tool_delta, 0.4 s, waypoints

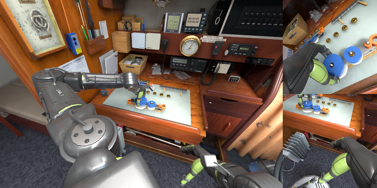R 155 465 165, -51 86 5, 29 12 95, 96, tips 15 -12 123, 21 106 124, 4 106 125, -13 107 122, -28 104 102. L -3 470 532, 0 100 0, -31 0 -95, 69, tips 15 -3 124, 24 -87 125, 6 -87 125, -10 -42 56, -22 -42 51. Base. Head 59 38. Camera 529, 0 62 78, 100 0 0

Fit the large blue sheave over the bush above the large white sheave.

R500500500500500501500 L500499504500499499486t500482500i499510500m500509499r500500500l501501501 B500500500
